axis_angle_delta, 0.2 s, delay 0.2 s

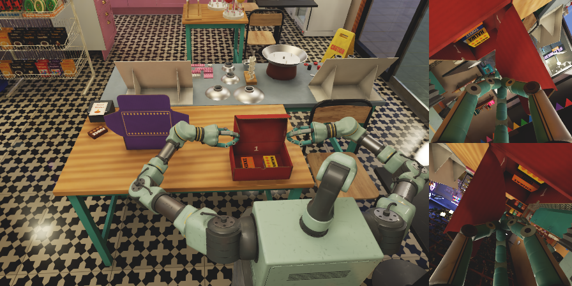R 564 -118 187, 14 96 -26, -99 14 -4, 2, tips 0 -9 146, 8 4 147, -7 5 147. L 565 116 187, 13 -96 -26, 99 12 3, 0, tips 0 9 145, 4 -4 146, -9 -2 145. Base. Camera -339 274 985, 74 -5 -67, -6 -100 1

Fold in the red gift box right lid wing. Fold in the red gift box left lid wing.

right position: 0.1 0.0 0.0; gripper: 0.6; thumb: 0.0 1.6 -1.1; index: -2.4 -1.4 -2.0; middle: 2.4 -1.4 -1.9
left position: 0.1 0.0 0.0; thumb: 0.0 -0.2 -0.1; index: -0.4 0.4 -0.3; middle: 0.5 0.0 -0.2
base: 0.0 0.0 0.0
